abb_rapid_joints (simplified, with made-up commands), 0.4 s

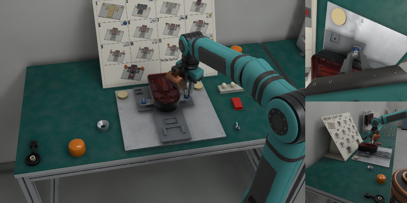R joints -9 -5 113 0 72 -112, 583 87 88, 0 0 -100, -86 -52 -1, 24. Base. Camera -447 483 1035, 71 -17 -68, -23 -97 1
MoveAbsJ [-9.5,-5.4,113.0,0.1,71.9,-111.6], v10, fine, tool0;
g_MoveTo 23.9;
Set_base [0.0,0.0,0.0];

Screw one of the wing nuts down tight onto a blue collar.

MoveAbsJ [-9.5,-5.1,113.2,0.1,71.8,-166.2], v10, fine, tool0;
Set_base [0.0,-0.1,0.0];
